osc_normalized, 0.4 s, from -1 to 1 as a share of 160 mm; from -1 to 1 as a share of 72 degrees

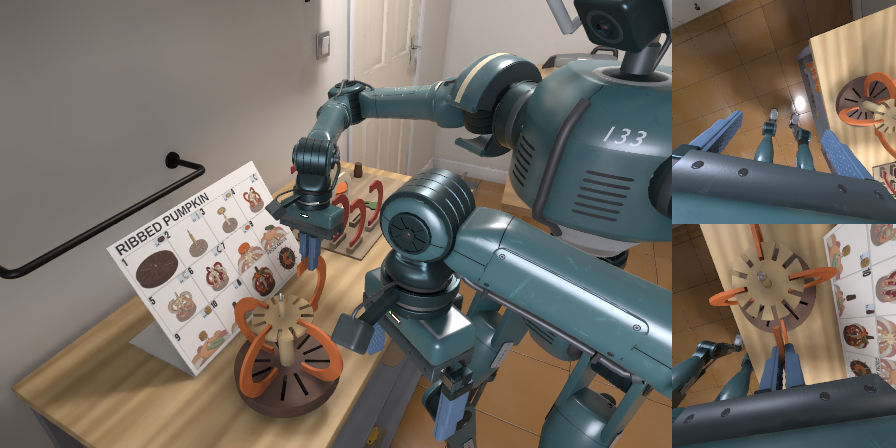R 411 -267 208, 13 7 -99, 49 -87 0, 6. L 477 109 327, 0 0 -100, 0 -100 0, 110. Base. Camera 686 334 719, -41 -73 -54, -87 49 -1

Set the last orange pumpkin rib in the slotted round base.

[0.053, 0.017, -0.168, 0.029, -0.045, 0.003, 1.00, 0.000, 0.000, 0.000, 0.000, 0.000, 0.000, -1.00, 0.000, 0.000, 0.000]
